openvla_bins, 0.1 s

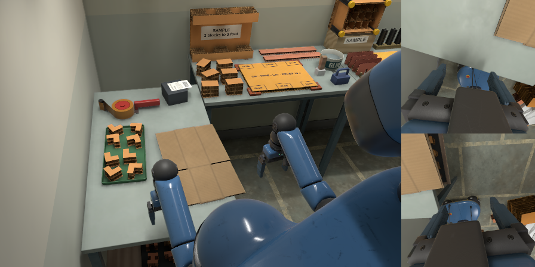R 271 137 1241, -3 75 66, 94 -20 26, 94. L -112 280 1122, -3 75 66, 94 -20 26, 94. Base. Camera 1048, 3 -75 -66

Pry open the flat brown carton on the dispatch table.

128 128 128 128 128 128 255 128 128 128 128 128 128 255 130 121 130
